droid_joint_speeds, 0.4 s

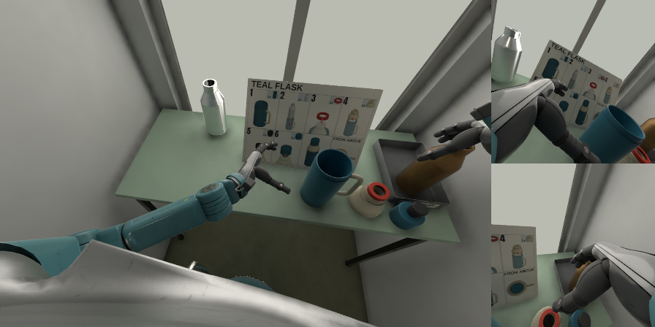R joints 87 73 -88 119 45 -62 102, 529 -330 284, 25 33 -91, 81 -59 1, 81, tips 15 -1 125, 24 94 126, 7 95 126. L joints 14 25 -49 112 -24 -33 126, 458 -4 174, 35 -87 -34, -93 -37 0, 96, tips 15 27 114, 22 -125 112, 4 -122 115. Torso joints 319. Camera 133 18 643, 55 14 -83, 25 -97 0

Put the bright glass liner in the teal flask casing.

[-0.17, -0.21, -0.24, -0.02, -0.26, -0.04, -0.32, 0.16, 0.000, 0.000, 0.000, 0.000, 0.000, 0.000, 0.000, 0.000, 0.000, -0.20, 0.27, 0.38, 0.43, 0.02, -0.50, 0.08, 0.00, 0.000, 0.000, 0.000, 0.000, 0.005, 0.003, 0.000, 0.000, 0.000, 0.000]
